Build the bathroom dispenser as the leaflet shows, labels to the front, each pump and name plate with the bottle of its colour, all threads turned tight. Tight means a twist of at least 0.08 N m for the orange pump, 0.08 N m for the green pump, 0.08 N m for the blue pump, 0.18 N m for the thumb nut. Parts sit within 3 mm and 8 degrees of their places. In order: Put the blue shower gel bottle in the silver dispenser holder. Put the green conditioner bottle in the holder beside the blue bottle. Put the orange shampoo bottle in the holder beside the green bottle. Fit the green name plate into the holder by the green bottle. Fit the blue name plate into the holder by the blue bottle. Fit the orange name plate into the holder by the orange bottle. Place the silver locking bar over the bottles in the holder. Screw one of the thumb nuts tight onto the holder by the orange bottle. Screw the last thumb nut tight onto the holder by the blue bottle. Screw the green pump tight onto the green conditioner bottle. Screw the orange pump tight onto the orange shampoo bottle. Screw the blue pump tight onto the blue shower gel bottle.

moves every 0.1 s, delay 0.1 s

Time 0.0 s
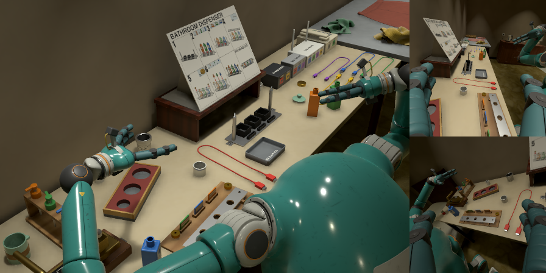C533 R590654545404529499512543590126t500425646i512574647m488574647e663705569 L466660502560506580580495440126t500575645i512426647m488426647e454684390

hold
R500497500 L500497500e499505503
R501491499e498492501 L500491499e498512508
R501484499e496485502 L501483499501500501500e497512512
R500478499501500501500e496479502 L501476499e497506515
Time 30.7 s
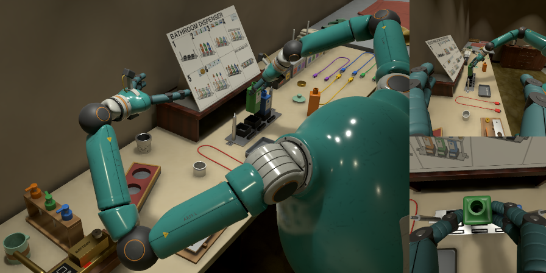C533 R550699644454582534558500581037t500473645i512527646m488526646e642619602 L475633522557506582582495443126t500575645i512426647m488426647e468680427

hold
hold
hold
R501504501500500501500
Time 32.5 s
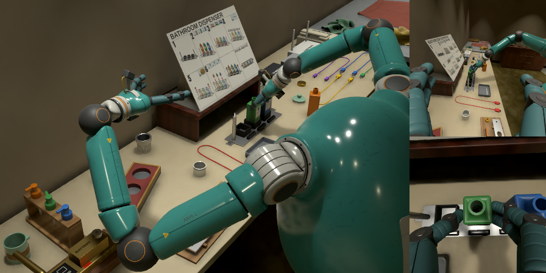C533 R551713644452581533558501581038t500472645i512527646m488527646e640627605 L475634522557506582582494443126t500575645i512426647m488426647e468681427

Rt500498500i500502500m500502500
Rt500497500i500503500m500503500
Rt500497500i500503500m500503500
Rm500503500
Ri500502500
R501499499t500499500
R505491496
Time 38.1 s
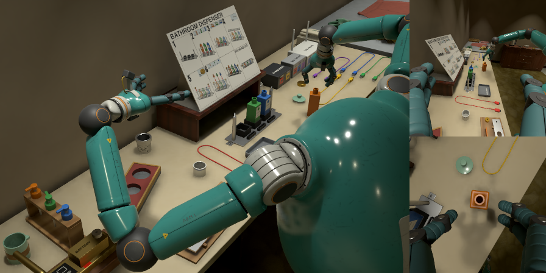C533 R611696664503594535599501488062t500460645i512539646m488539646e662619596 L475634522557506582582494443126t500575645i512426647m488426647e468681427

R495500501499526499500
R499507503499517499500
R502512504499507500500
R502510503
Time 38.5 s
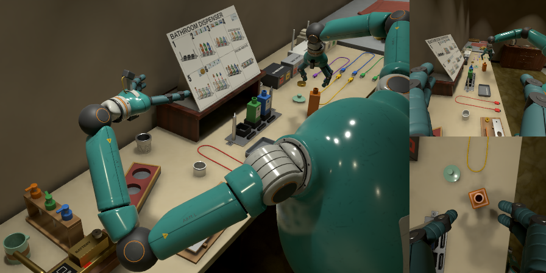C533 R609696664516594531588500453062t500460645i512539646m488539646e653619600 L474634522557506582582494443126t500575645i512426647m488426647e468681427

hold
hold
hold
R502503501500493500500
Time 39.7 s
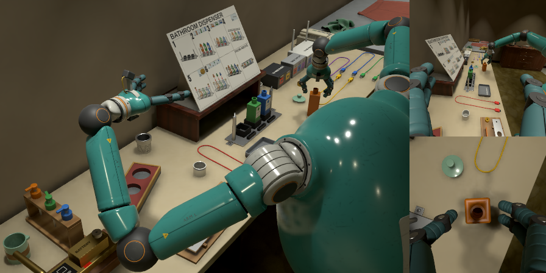C533 R612712669508594533597500478062t500460645i512539646m488539646e655624601 L474634522557506582582494443126t500575645i512426647m488426647e468681427

R501503501t500512500i500488500m500488500
R500500500t500512500i500488500m500488500
Rt500502500i500498500m500498500
Rt500506498i500496499m500496499
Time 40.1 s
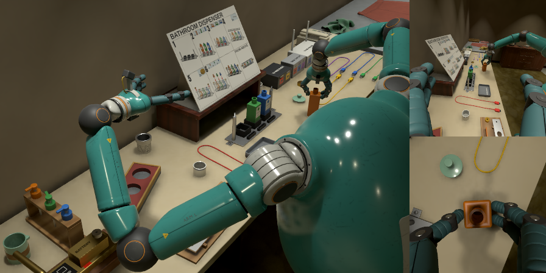C533 R612713670507594533597500478039t500471646i512527647m488527647e654625601 L475633522557506582582495443126t500575645i512426647m488426647e468681427

Rt500512496i500491497m500492497
Rt500515495i500489497m500489497
R500498500t500514496
R500489500t500515496i500488497m500488497
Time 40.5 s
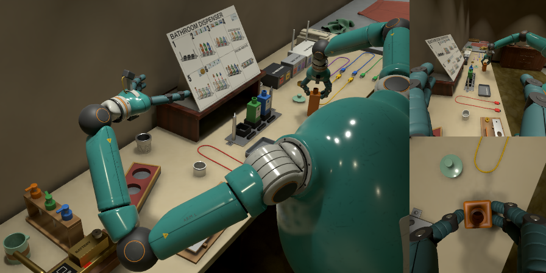C533 R612713670508594533597500478037t500473645i512527646m488527646e654625601 L475634522557506582582494443126t500575645i512426647m488426647e468681427

R500479500
R500474500
R500476500
R500485500
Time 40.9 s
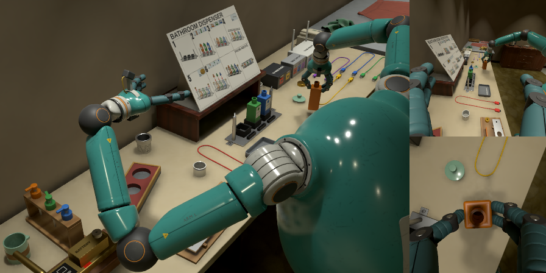C533 R612704670507594534597500478037t500473645i512527646m488527646e656623600 L475633522557506582582495443126t500575645i512426647m488426647e468681427

hold
hold
hold
R493494492
R485488481e501490498
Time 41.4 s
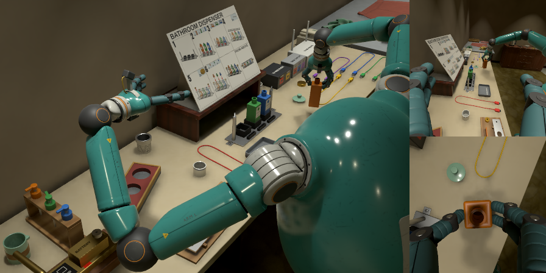C533 R612702670507594533598500478037t500473645i512527646m488527646e657622599 L475634522557506582582494443126t500575645i512426647m488426647e468681427

R477481469500501500500e502487494
R472478458500503500500e502486494
R471479450500505500500e501488495
R471479446500506500500e497487496
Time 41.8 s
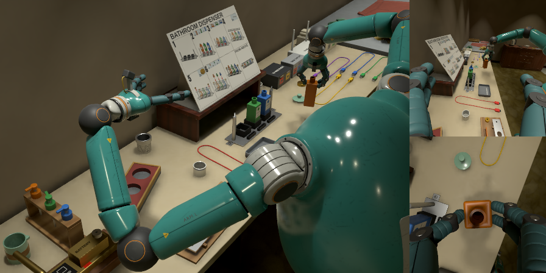C533 R604695657508594534597500476037t500473645i512527646m488527646e658617597 L475634522557506582582494443126t500575645i512426647m488426647e468681427

R471482444499506500500e493488498
R469485444499507500500e484488501
R464491448499509500500e470486504
R457495454500510500500
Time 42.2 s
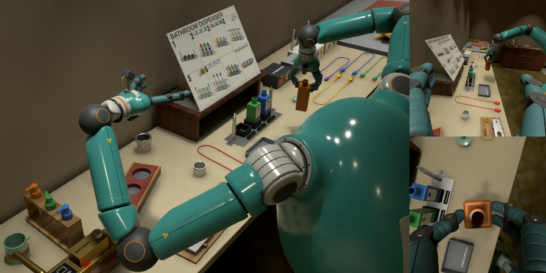C533 R592687632512594533594500467037t500473645i512527646m488527646e655611596 L475633522557506582582495443126t500575645i512426647m488426647e468681427

R450500468500510499500
R444504483500510500500
R440509499499509500500
R439512511500508500500e432511500
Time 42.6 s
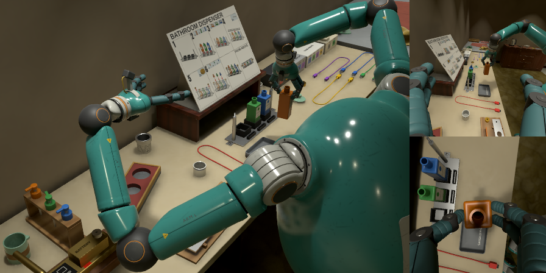C533 R571686618517593532588500453037t500473645i512527646m488527646e632607599 L475633522557506582582495443126t500575645i512426647m488426647e468681427

R441515520500507500500e436516496
R445516525500506501500
R457519524501504501500
R469518520501502501500
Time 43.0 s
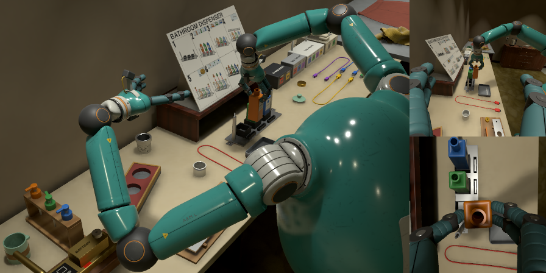C533 R546692624521594528582498443037t500473645i512527646m488527646e604615598 L474634522557506582582494443126t500575645i512426647m488426647e468681427

R484518513501501500500
R495517506
R500511502
R501504501
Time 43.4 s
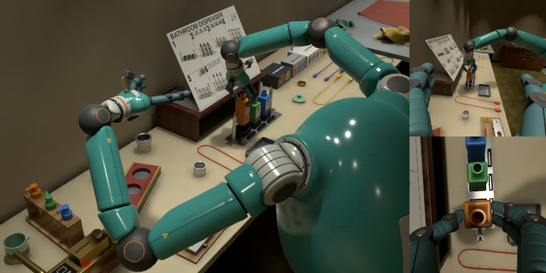C533 R537700630522593528581498441037t500473645i512527646m488527646e593624596 L474634522557506582582495443126t500575645i512426647m488426647e468681427

hold
hold
R502504500500500501500
R504508500
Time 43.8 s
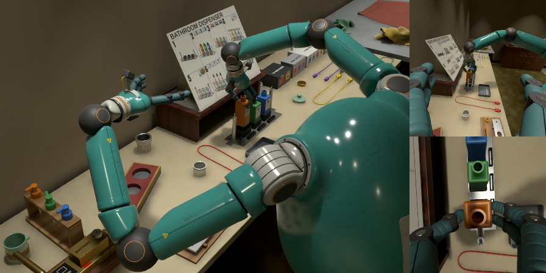C533 R537701630522593529581499441037t500473645i512527646m488527646e593624596 L475634522557506582582495443126t500575645i512426647m488426647e468681427

R503511500
R501512500
R500513500
R500513500
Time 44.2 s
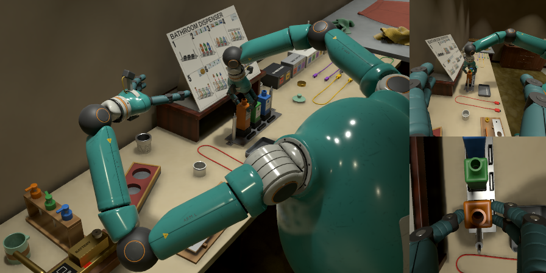C533 R538706630521594528581500441037t500473645i512527646m488527646e594626597 L475634522557506582582494443126t500575645i512426647m488426647e468681427

R500512500
R500511500
R500507500
hold
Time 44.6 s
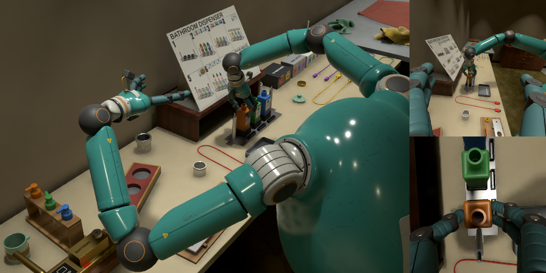C533 R538711630521593528581500441037t500473645i512527646m488527646e593629597 L475634522557506582582494443126t500575645i512426647m488426647e468681427

hold
Rt500511497i500491498m500491498
Rt500504499i500497499m500497499
Rt500499500i500501500m500501500
Rt500498500i500502500m500502500
Rt500497500i500503500m500503500
Ri500503500m500503500
Rt500498500
hold
R499498500t500498500i500501500
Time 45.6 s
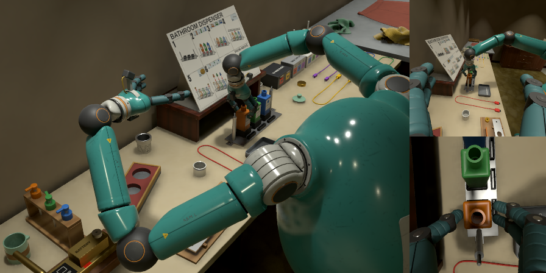C533 R538712630521594528581500441045t500469645i512531646m488531646e593630597 L475634522557506582582494443126t500575645i512426647m488426647e468681427

R497490497
R495480494m500501500
R494473492500500501500
R492472490500497502500t500497500i500503500m500503500
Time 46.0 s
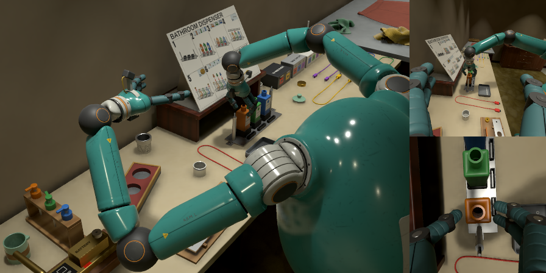C533 R537708629521594529581500441047t500467645i512531646m488531646e593627597 L475634522557506582582494443126t500575645i512426647m488426647e468681427

R489476483501487508500
R486482474503476515500
R483489466505470516500e532478505
R479496459505468514500e520486502
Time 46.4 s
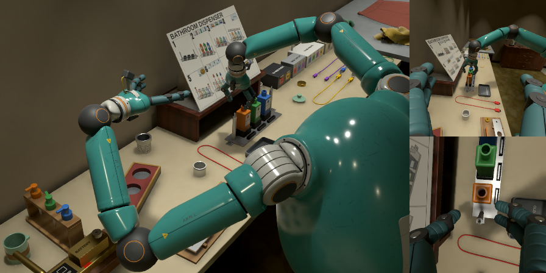C533 R532697621504594533590512458052t500465645i512534646m488534646e601618598 L474634522557506582582494443126t500575645i512426647m488426647e468681427

R477502455505467511500e510494501
R476506454506467509500e504499501
R476510454507467507500e495504500
R476511454507467505500e488506498
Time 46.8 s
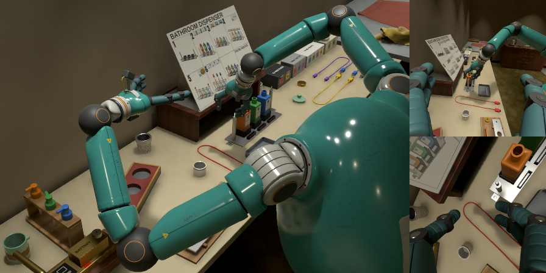C533 R522697603470589535595530506052t500465645i512534646m488534646e606614598 L474634522557506582582494443126t500575645i512426647m488426647e468681427

R476513455507469503500e484508497
R477512458507472503500e480509495
R481510465505480502500
R487508475503488501500
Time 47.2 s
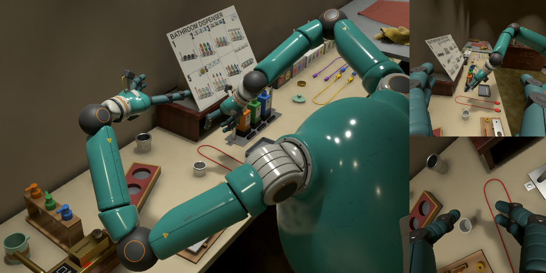C533 R511702583450583525579532552052t500465645i512534646m488534646e599617597 L475633522557506582582495443126t500575645i512426647m488426647e468681427

R493504487
R498502496500498500500
hold
hold
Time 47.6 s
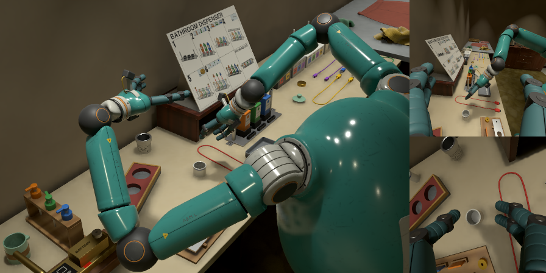C533 R508704576447582522573531561052t500465645i512534646m488534646e595619596 L475633522557506582582495443126t500575645i512426647m488426647e468681427

hold
hold
B497501505
B488505518
B476510535
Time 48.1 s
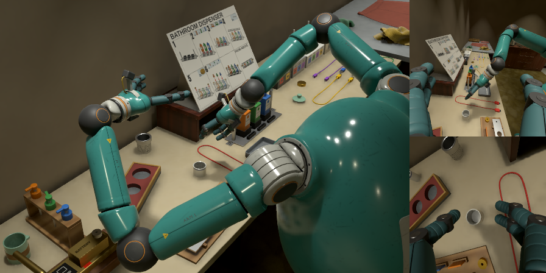C533 R507704575447582521572531562052t500465645i512534646m488534646e595619595 L474634522557506582582494443126t500575645i512426647m488426647e468681426

B466514550
B460516559
B460516560
B464514554
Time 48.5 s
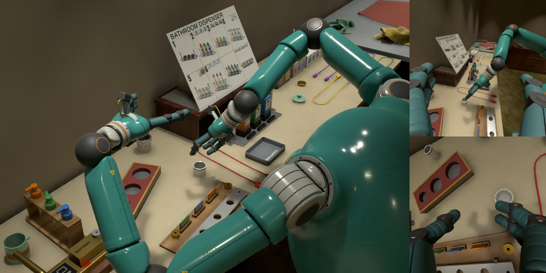C533 R499704548444582514563531571052t500465645i512534646m488534646e583619581 L474634491545506589589494455126t500575645i512426647m488426647e481681396

B473511542
B484506524
hold
hold
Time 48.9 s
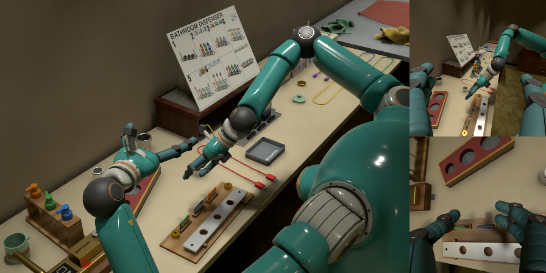C533 R495704523443582507554531579052t500465645i512534646m488534646e574619566 L478633462533506594594495467126t500575645i512426647m488426647e497681370

hold
hold
hold
hold
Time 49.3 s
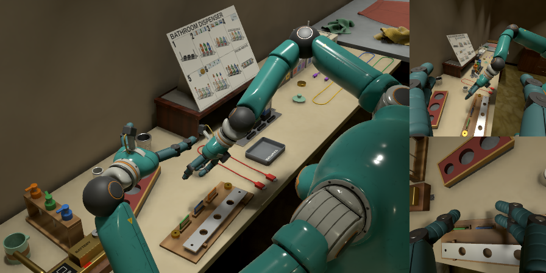C533 R495704524443582506554531578052t500465645i512534646m488534646e574619567 L477634464534506594594494467126t500575645i512426647m488426647e496681370

hold
hold
hold
hold
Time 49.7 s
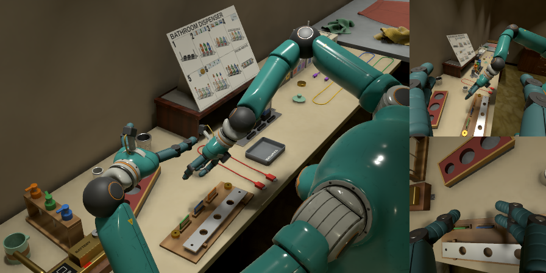C533 R495704524443582506554531578052t500465645i512534646m488534646e574619567 L477634464534506594594494467126t500575645i512426647m488426647e496681370

R498503491501501499500
R494508480502501498500
R490513466504503496500
R488516457507506494500e458507452
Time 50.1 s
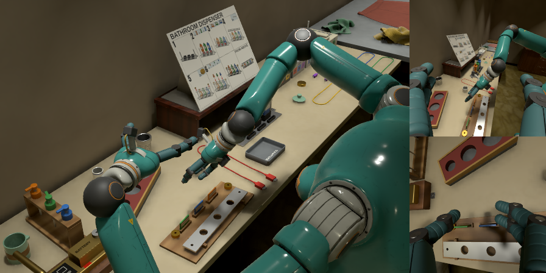C533 R494706520444583508555529578052t500465645i512534646m488534646e570620563 L478633464534506594594495467126t500575645i512426647m488426647e496681370

R488518455510507493500e458509443
R489520461510507493500e465514444
R493519475507505495500
R498517489504503498500
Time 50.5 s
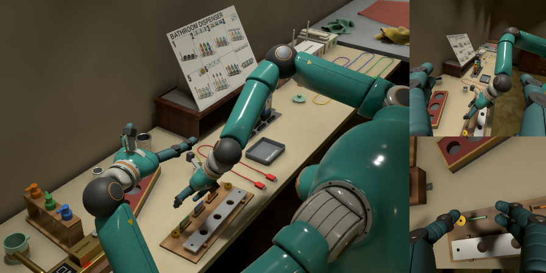C533 R490714502454586524564513575052t500465645i512534646m488534646e554625541 L478633463534506594594495467126t500575645i512426647m488426647e496681370

R499510497502502499500
hold
hold
hold
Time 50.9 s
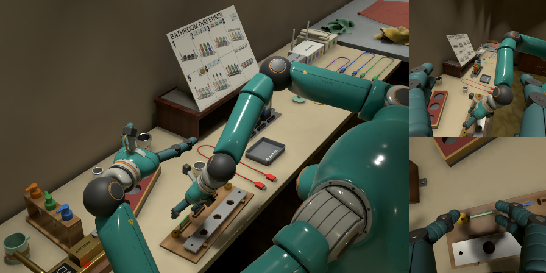C533 R489719499458586529567508574052t500465645i512534646m488534646e550629535 L478634464534506594594494467126t500575645i512426647m488426647e496681370

R503508500500499501500
R506515499500499502500
R505517499
R502515500
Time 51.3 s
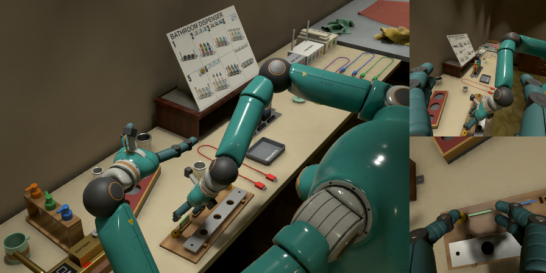C533 R490722499456585529566509574052t500465645i512534646m488534646e550631535 L478634463534506594594494467126t500575645i512426647m488426647e496681370

R501516500
R500514500
R500508500
hold
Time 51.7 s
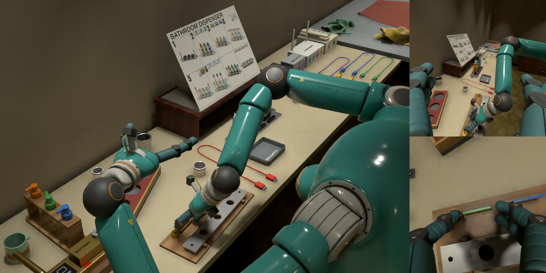C533 R491728499456585528566510574052t500465645i512534646m488534646e549636534 L478634463534506594594494467126t500575645i512426647m488426647e496681370

hold
Rt500504500i500496500m500496500
Rt500512500i500488500m500489500
Rm500489500
Rt500502500i500498500m500498500
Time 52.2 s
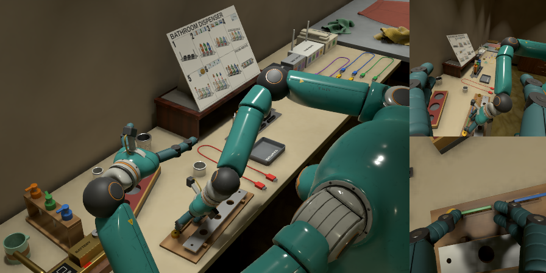C533 R491729499456585528566510574044t500469645i512530646m488530646e549636534 L478634463534506594594495467126t500575645i512426647m488426647e496681370

R500500500t500503499i500498499m500500499
Rt500504498i500497498m500500499
R500499500t500507498i500493498m500496499
R500493500i500493499m500497500
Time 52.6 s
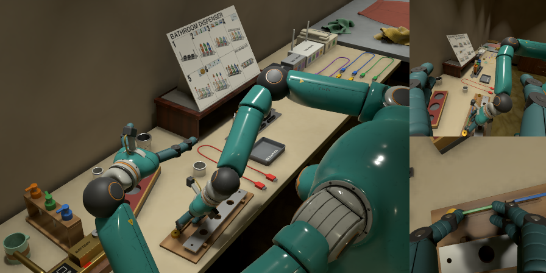C533 R491729499456585528566510574038t500472645i512528646m488526645e549636534 L478634463534506594594494467126t500575645i512426647m488426647e496681370

R500486500t500506499
R500483500
R500484500m500499500
R500490500i500492498
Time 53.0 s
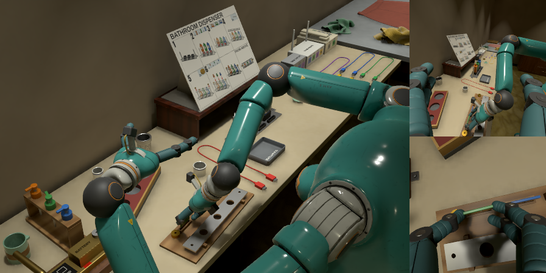C533 R491724499456585528566510574036t500473645i512529647m488523645e550633535 L478633463534506594594495467126t500575645i512426647m488426647e496681370

Re500495498
hold
hold
R499490510
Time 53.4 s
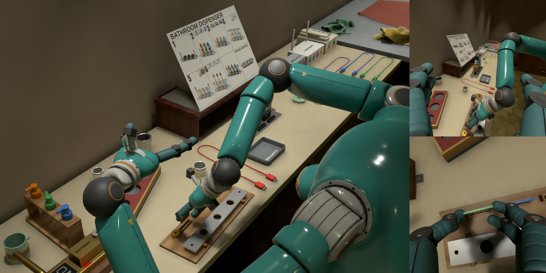C533 R491721499456585528566510574035t500473645i512529647m488522645e550630535 L478634463534506594594494467126t500575645i512426647m488426647e496681370

R499479521
R499467533
R501460543
R503456550
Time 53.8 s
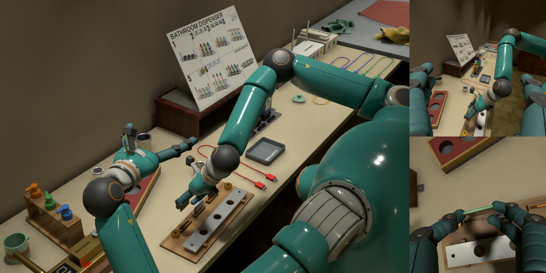C533 R490713507456585528566510574035t500473645i512529647m488522645e554624542 L478634463534506594594494467126t500575645i512426647m488426647e496681370

R507457552500501500500e534469533
R512460554
R517463556
R523470557500501499500
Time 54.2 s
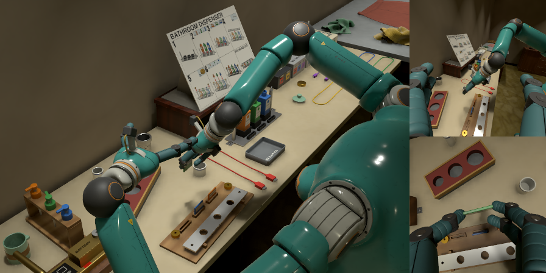C533 R493694530455585529567510574035t500473645i512529647m488522645e569611557 L478633463534506594594495467126t500575645i512426647m488426647e496681370

R528474558e548487530
R533480557501502499500e552489528
R536485557e554495526
R539493556e555503525
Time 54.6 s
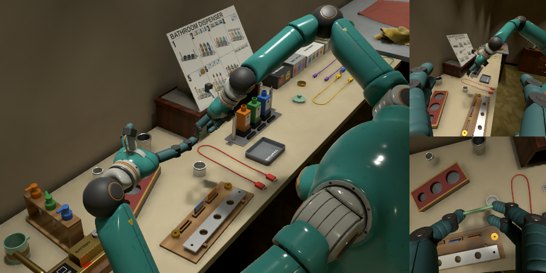C533 R505683555456585530568509573035t500473645i512529647m488522645e591605571 L477634463534506594594494467126t500575645i512426647m488426647e496681370

R541497556500502500500e555505519
R544505554e553510516
R544508552500501499500e553511512
R544512552500501499500
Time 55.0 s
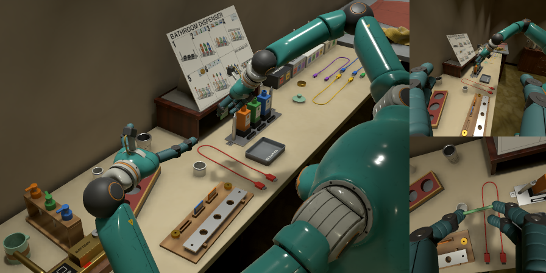C533 R522681579457585530569509572035t500473645i512529647m488522645e615607581 L477634464534506594594494467126t500575645i512426647m488426647e496681370

R543517552500502499500
R542522551
R541526550501502499500
R539530549e525513500
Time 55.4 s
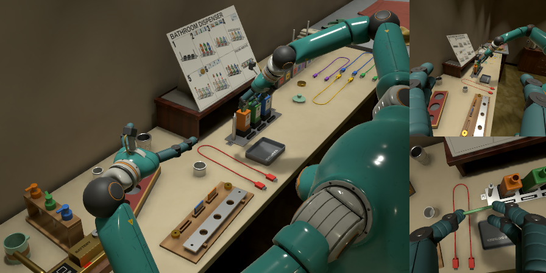C533 R540688602458585531570509570035t500473645i512529647m488522645e636614584 L478633463534506594594495467126t500575645i512426647m488426647e496681370

R536534548500501500500e516510500
R530539547500501500500
R525543545
R516543539
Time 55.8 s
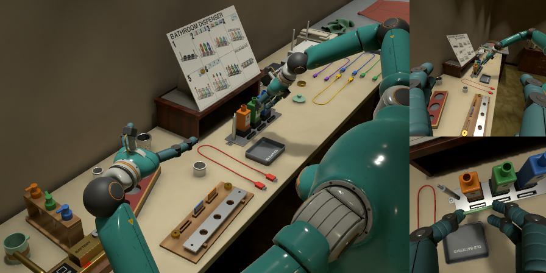C533 R555703623459586531572509569035t500473645i512529647m488522645e643620584 L478633463534506594594495467126t500575645i512426647m488426647e496681370

R507539531501501500500
R502531518
R500523507
R499512502e496508502
